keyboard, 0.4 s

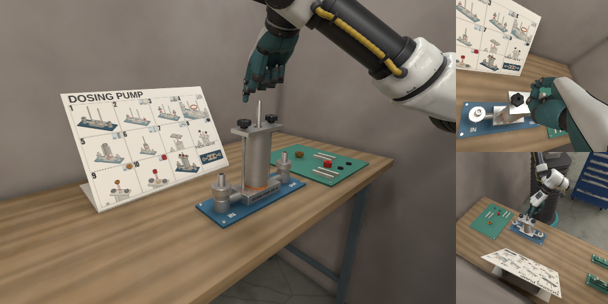R 63 57 479, -3 100 -1, -15 0 99, 0, tips 32 78 95, 29 110 122, 5 40 64, -10 38 59, -22 37 54. Base. Camera 1133, 0 33 95, 100 1 0

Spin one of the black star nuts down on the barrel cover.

> d11 f33 s33 k1 q1 l2
